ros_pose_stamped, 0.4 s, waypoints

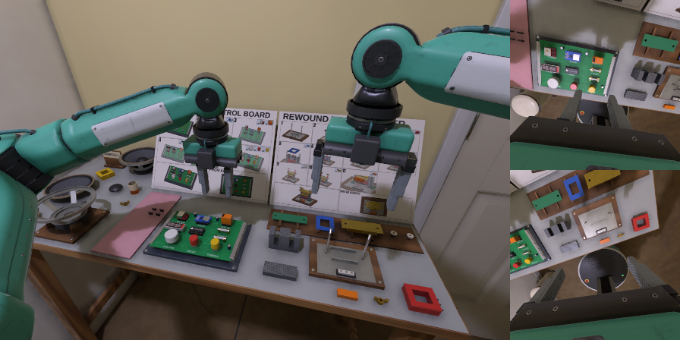R 502 8 245, 0 0 -100, 0 -100 0, 110. L 511 283 174, 0 0 -100, 18 -98 0, 45. Base. Camera 139 36 478, 80 33 -50, 38 -92 0
right_pose: {position: {x: 0.5016, y: 0.0084, z: 0.2454}, orientation: {x: 1.000, y: 0.000, z: -0.001, w: 0.001}}
right_gripper: {position: 0.1100}
left_pose: {position: {x: 0.5109, y: 0.2829, z: 0.1744}, orientation: {x: 0.996, y: 0.088, z: -0.001, w: 0.002}}
left_gripper: {position: 0.0451}
base: {forward: 0.0000, left: 0.0000, turn_left: 0.000}

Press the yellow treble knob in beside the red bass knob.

finished: true
